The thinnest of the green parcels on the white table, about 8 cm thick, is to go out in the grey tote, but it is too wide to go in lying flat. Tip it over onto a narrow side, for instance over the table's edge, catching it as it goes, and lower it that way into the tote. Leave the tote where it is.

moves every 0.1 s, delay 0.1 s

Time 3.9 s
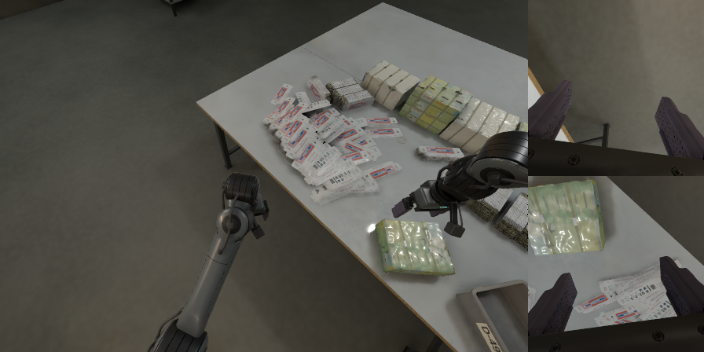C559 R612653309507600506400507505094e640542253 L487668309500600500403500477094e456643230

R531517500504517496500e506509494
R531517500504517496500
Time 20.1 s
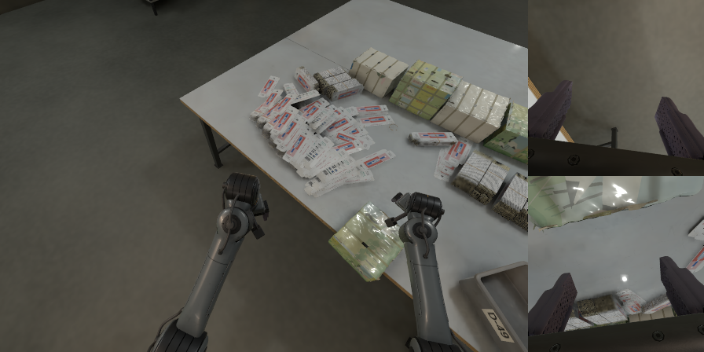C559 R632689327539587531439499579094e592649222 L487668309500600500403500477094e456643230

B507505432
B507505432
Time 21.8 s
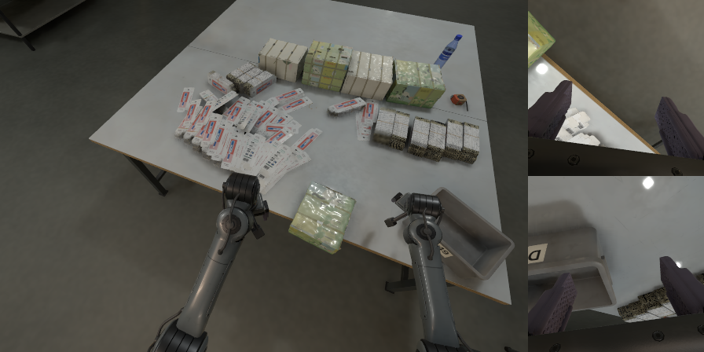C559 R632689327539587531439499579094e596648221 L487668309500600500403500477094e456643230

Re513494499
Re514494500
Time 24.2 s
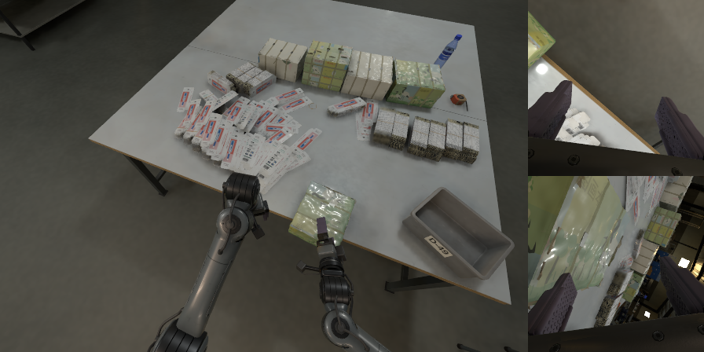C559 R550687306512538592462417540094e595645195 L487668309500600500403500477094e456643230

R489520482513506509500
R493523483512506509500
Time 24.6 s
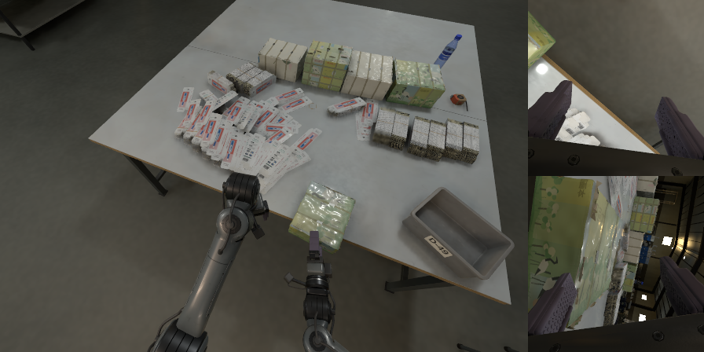C559 R545695299516523596475407527094e587646192 L487668309500600500403500477094e456643230

R499531494513507510500
R501533499512506510500
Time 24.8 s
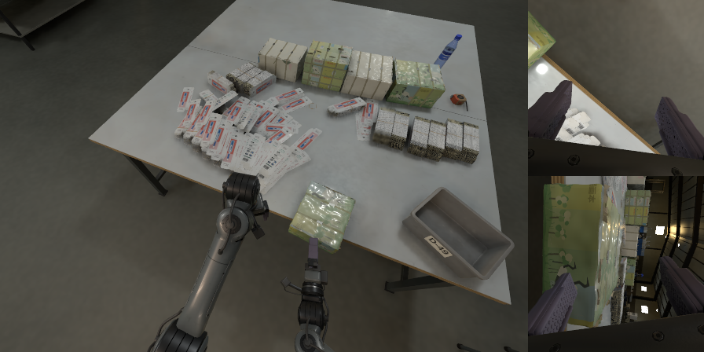C559 R545701297519515597483403518094e579648191 L487668309500600500403500477094e456643230

R503533502511506509500
R503528502508505507500
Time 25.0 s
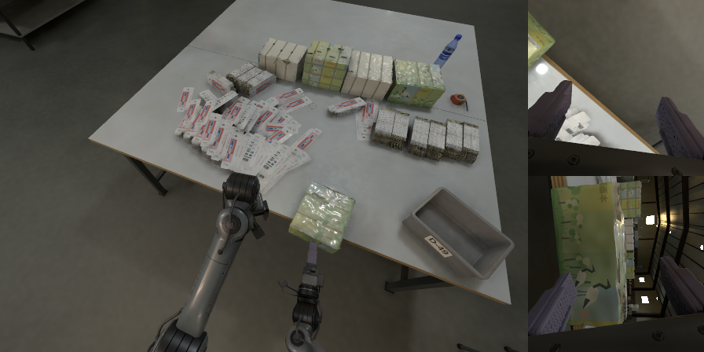C559 R545708296523507597492401509094e569650194 L487668309500600500403500477094e456643230

R500520502505503505500
R501511500
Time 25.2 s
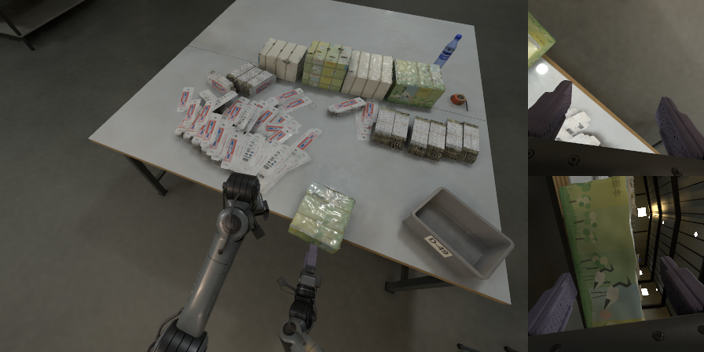C559 R545714297526501596498400502094e558651200 L487668309500600500403500477094e456643230

R501504499501501501500
hold
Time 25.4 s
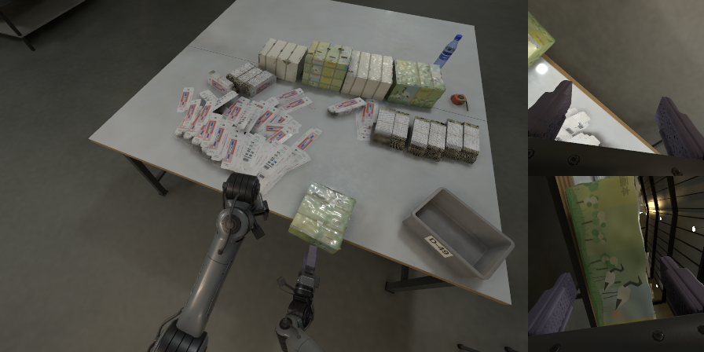C559 R545717297527500596500400500094e552651204 L487668309500600500403500477094e456643230

hold
R501500504
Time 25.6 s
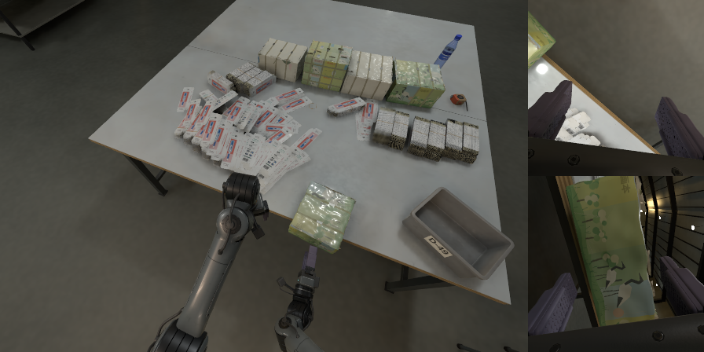C559 R545717297528499596500400499094e552651204 L487668309500600500403500477094e456643230

R503500508499500499500
R505500515
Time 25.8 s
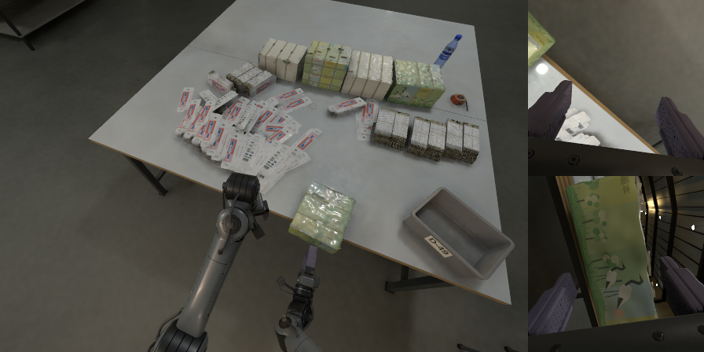C559 R545717297528499596500400499094e552651204 L487668309500600500403500477094e456643230

R506500520499500500500
R506500524
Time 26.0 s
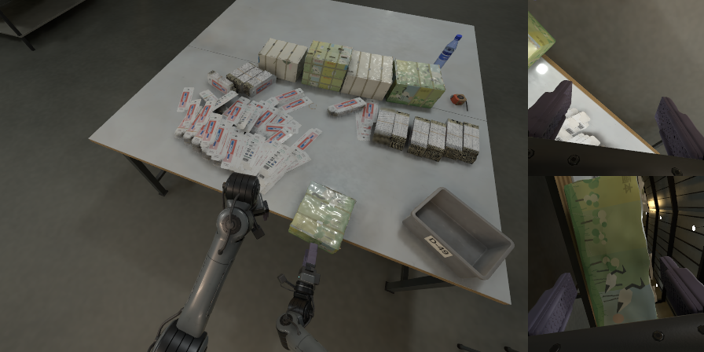C559 R547717300528500596499400500094e553651206 L487668309500600500403500477094e456643230

R506500525
R507500525
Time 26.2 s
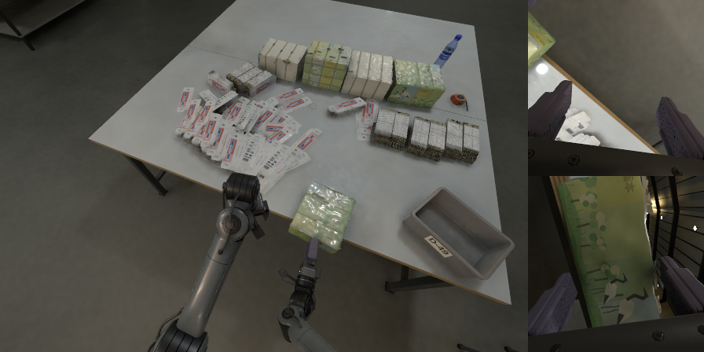C559 R548717306528500596500400501094e554652208 L487668309500600500403500477094e456643230

R507500524
R507500521
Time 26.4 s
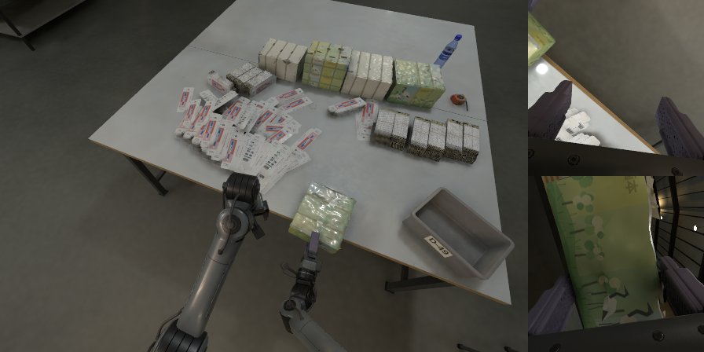C559 R550717313528500596500400501094e555652214 L487668309500600500403500477094e456643230

R505500518
R503501513
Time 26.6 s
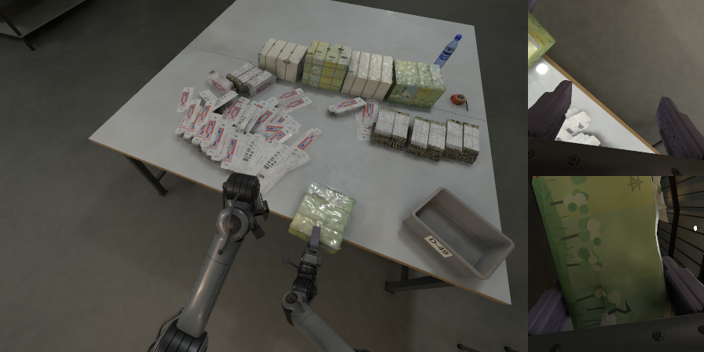C559 R551717317528500596500400500094e555652217 L487668309500600500403500477094e456643230

R502501507
R501500503
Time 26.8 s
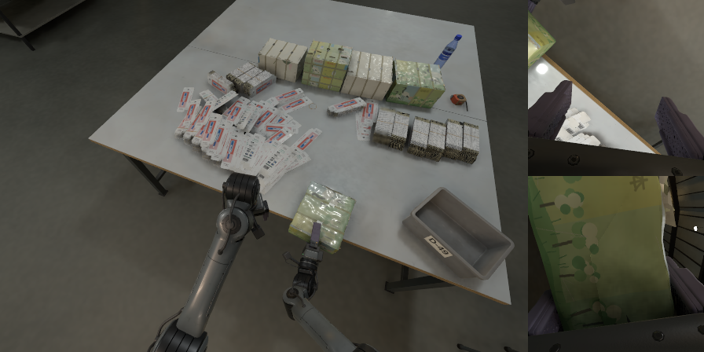C559 R552717319528501596500400501094e555652218 L487668309500600500403500477094e456643230

hold
hold
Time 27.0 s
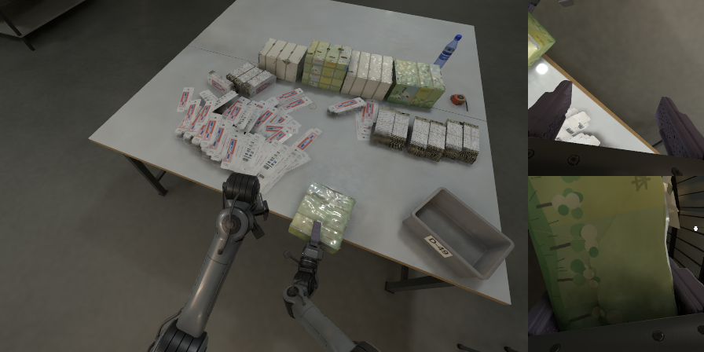C559 R552717320528501596500400501094e555652218 L487668309500600500403500477094e456643230

R500500500500500500475
hold
hold
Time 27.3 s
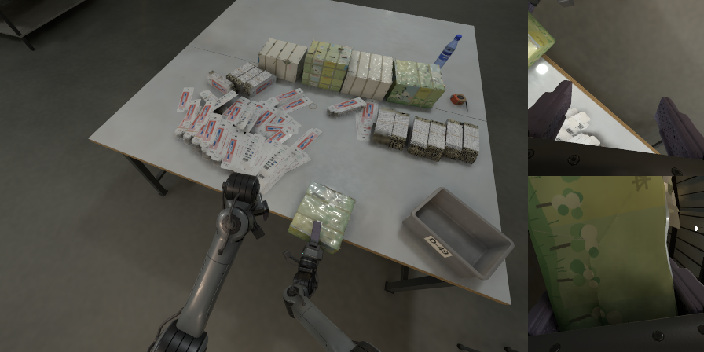C559 R552717320528501596500400501094e555652218 L487668309500600500403500477094e456643230

hold
hold
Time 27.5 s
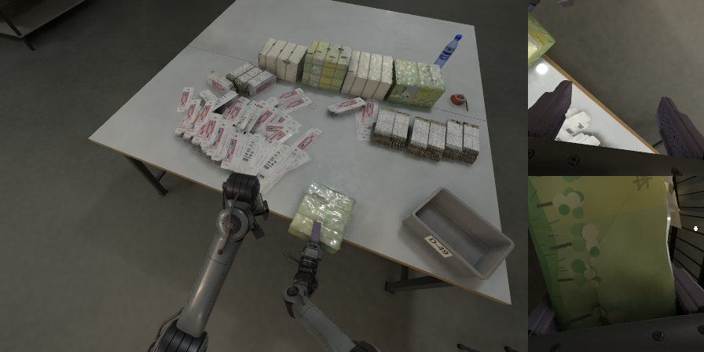C559 R552717320528500596500400501088e555652218 L487668309500600500403500477094e456643230

hold
R502495502498500501500
R503490504494500503500
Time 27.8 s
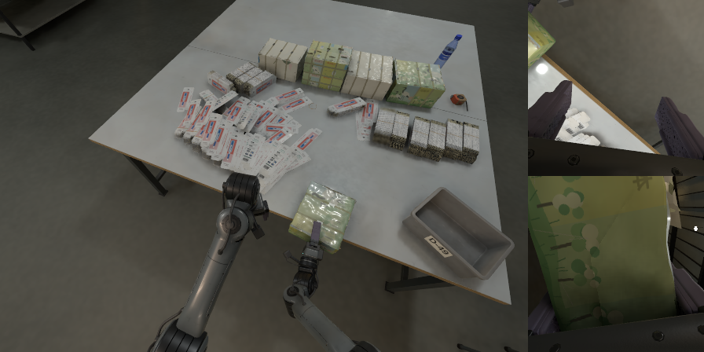C559 R552717320528501596500400501088e555652218 L487668309500600500403500477094e456643230

R504483507490500505500e539501478
R505479509487500507500
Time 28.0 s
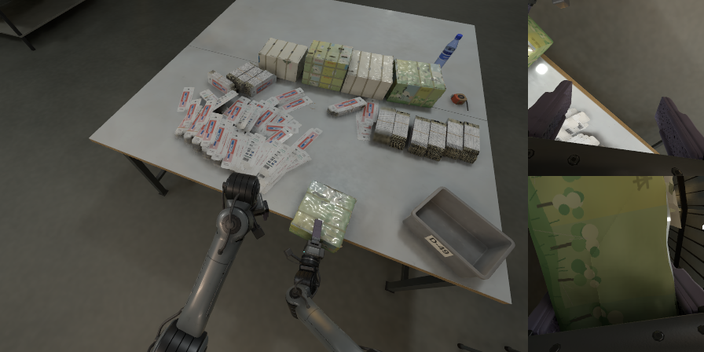C560 R553713321528509596504400509088e564653213 L487668309500600500403500477094e456643230

R506476511484500508500
R507475512483500509500
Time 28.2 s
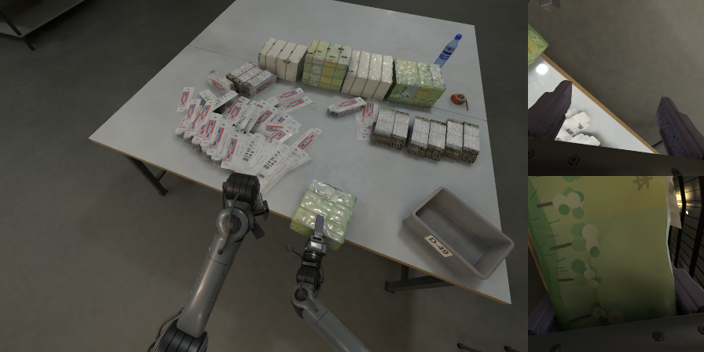C560 R553710323527518594508402517088e568653210 L487668309500600500403500477094e456643230

R507476514483500509500
R508477515483500509500
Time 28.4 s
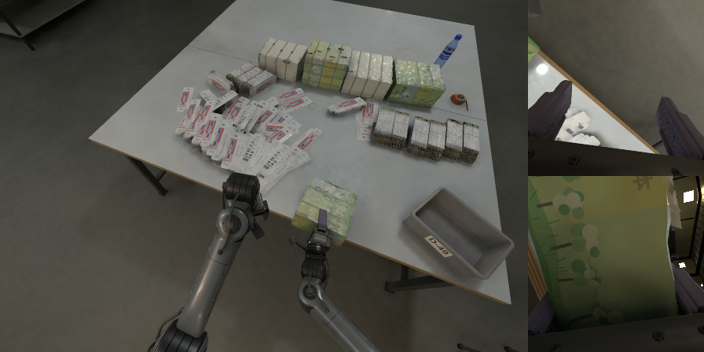C559 R555704325526532591515406529089e575652207 L487668309500600500403500477094e456643230

R508478517483499509500
R509480518483499509500e513499513
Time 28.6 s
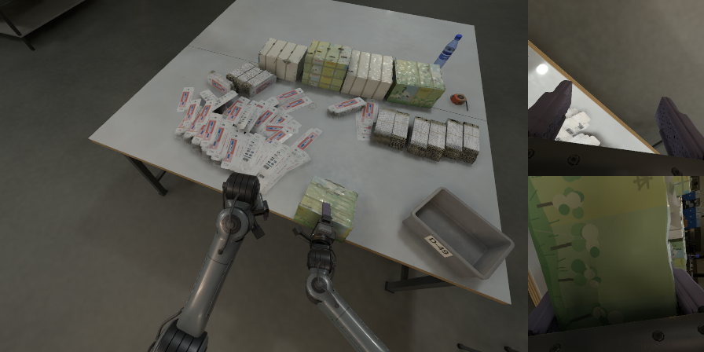C559 R556699329523545586521411541089e579651207 L487668309500600500403500477094e456643230

R509482519484499508500e510500518
R509483519484500508500e505501521
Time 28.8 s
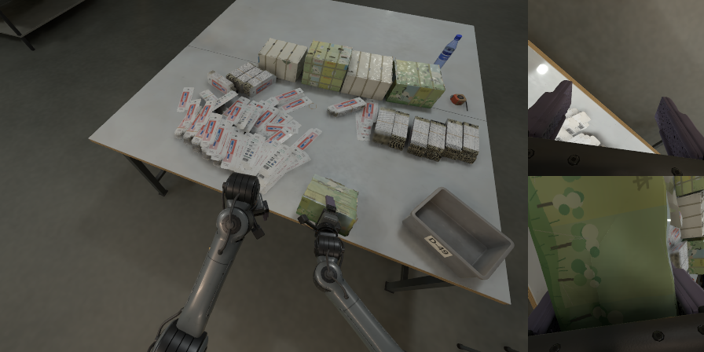C559 R558695333519558580527419552089e581651209 L487668309500600500403500477094e456643230

R510484521484500508500
R510486522484500508500
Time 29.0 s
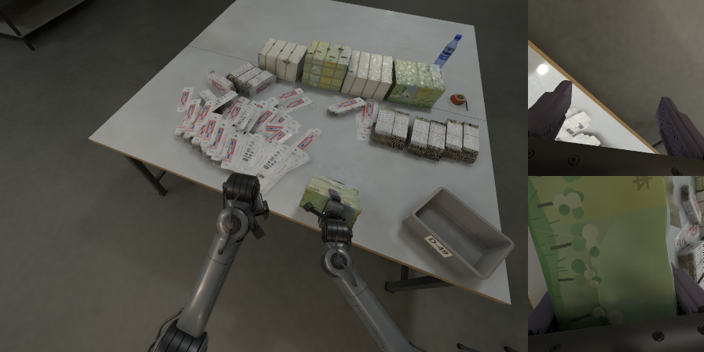C559 R561691337515568572532428562089e583652214 L487668309500600500403500477094e456643230

R511488522484500508500
R511490523484500508500
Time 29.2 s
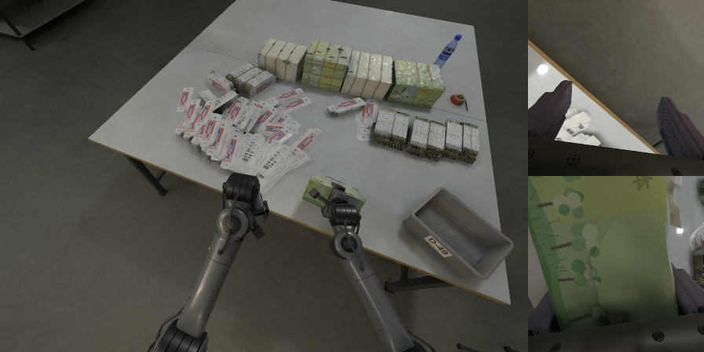C559 R563688342510578562536439570089e580652219 L487668309500600500403500477094e456643230

R511491523485500507500
R512490522486500507500
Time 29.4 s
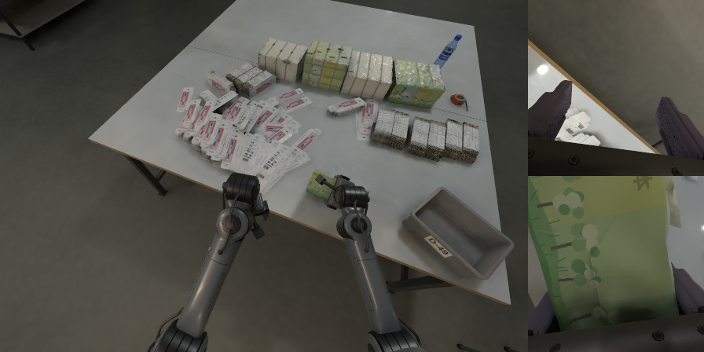C559 R566686347505585552539451578088e572653227 L487668309500600500403500477094e456643230

R515483521488501506500
R521474519491503505500
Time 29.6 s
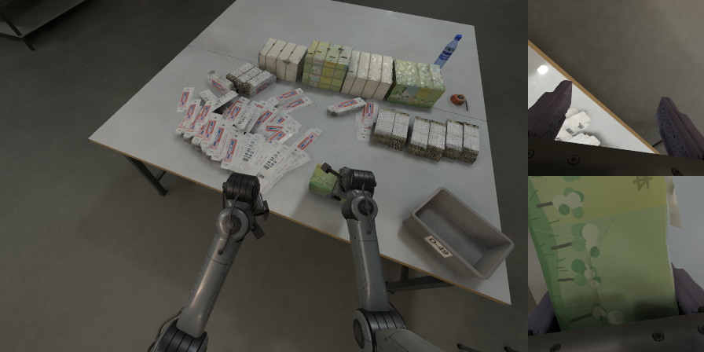C559 R569684352499592539543465584088e564650242 L487668309500600500403500477094e456643230

R531459515496505502500
R541450512502506499500
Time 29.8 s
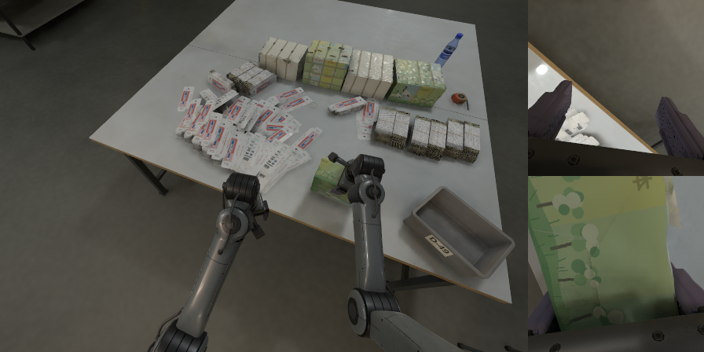C560 R575679354496595532547474584088e564647250 L487668309500600500403500477094e456643230

R548453503503506498500
R550461496502506499500
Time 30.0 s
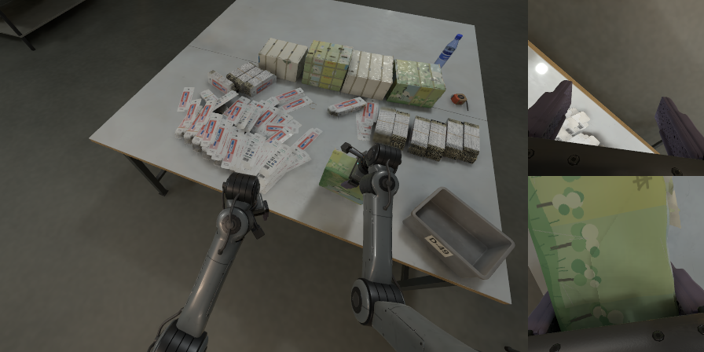C559 R582672355497595532549473583088e566647252 L487668309500600500403500477094e456643230

R550465493502506500500
R550465494502506499500
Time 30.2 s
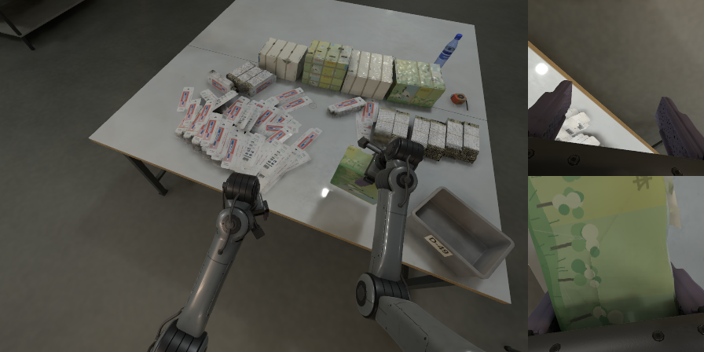C560 R593666353498595531553475581088e569646255 L487668309500600500403500477094e456643230

R550464495502506499500
R551465493502505499500
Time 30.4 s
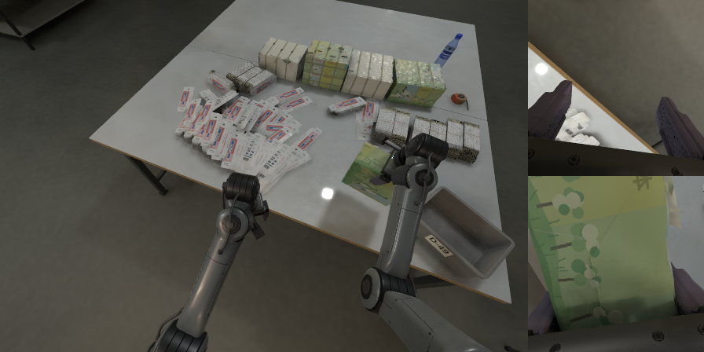C560 R603660351499595530557475579088e572644257 L487668309500600500403500477094e456643230

R551470489502506499500
R551476484502506498500
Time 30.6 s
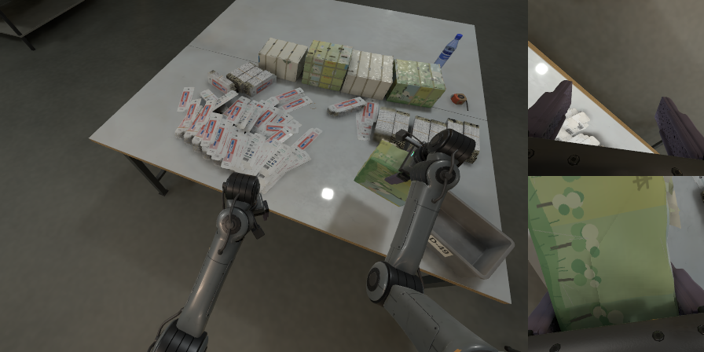C560 R614655348499595530560476577088e575642260 L487668309500600500403500477094e456643230

R550483479501506499500
R549489475501506499500e511499497
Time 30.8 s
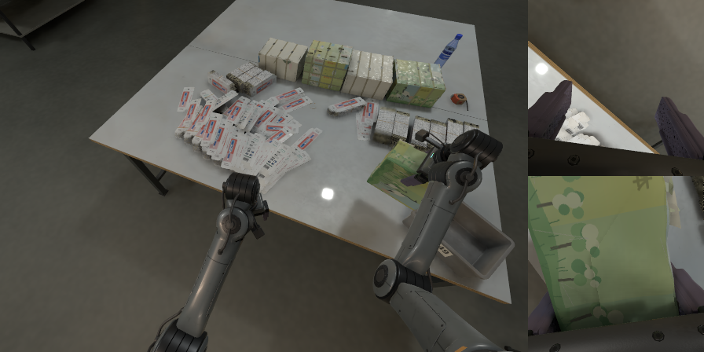C560 R624652344501595530563476574088e580641261 L487668309500600500403500477094e456643230

R549492473501506499500
R550492472501506499500
